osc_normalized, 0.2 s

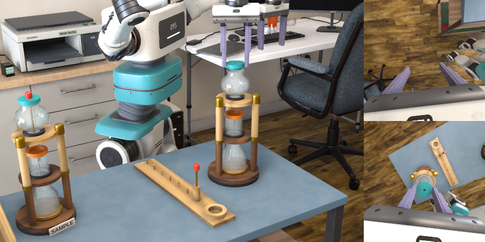R 475 -263 365, 0 0 -100, -94 -35 0, 52. L 400 381 258, 0 1 -100, -54 -84 0, 100. Base. Camera 950 -1609 779, -40 83 -39, 90 43 -2

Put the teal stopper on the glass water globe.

[0.004, -0.001, 0.000, 0.013, -0.005, 0.000, 0.33, 0.000, 0.000, 0.000, 0.000, 0.000, 0.000, -0.55, 0.000, 0.000, 0.000]
